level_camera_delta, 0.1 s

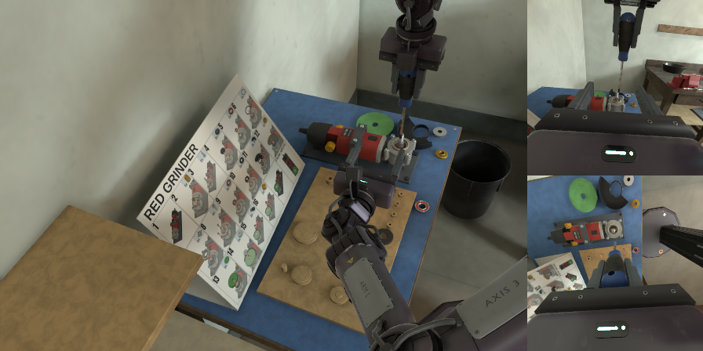R 217 628 750, 0 100 0, 88 0 -48, 33. L 153 705 657, 43 -1 90, 90 0 -43, 75. Base. Camera 898, -9 75 66, 99 12 0

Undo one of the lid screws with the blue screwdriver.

R508501499500552500468 L500500500 B500500500
